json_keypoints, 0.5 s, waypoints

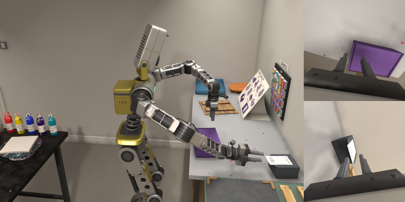R 685 -282 96, 99 4 -13, 13 0 99, 30. L 472 60 155, 0 0 -100, 4 -100 0, 40. Base. Camera 243 -1531 961, -9 91 -40, 100 8 -3
{"right": {"points": [566.3, -286.3, 112.1, 681.8, -282.0, 71.3, 688.5, -282.1, 121.0]}, "left": {"points": [471.5, 60.4, 274.6, 473.0, 29.9, 154.7, 470.3, 89.9, 154.4]}, "base": [0.0, 0.0, 0.000]}

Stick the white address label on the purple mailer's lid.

{"right": {"points": [604.6, -284.9, 93.4, 720.2, -280.2, 52.6, 726.8, -280.1, 102.3]}, "left": {"points": [471.1, 61.0, 274.8, 472.7, 30.2, 155.0, 470.1, 90.1, 154.6]}}
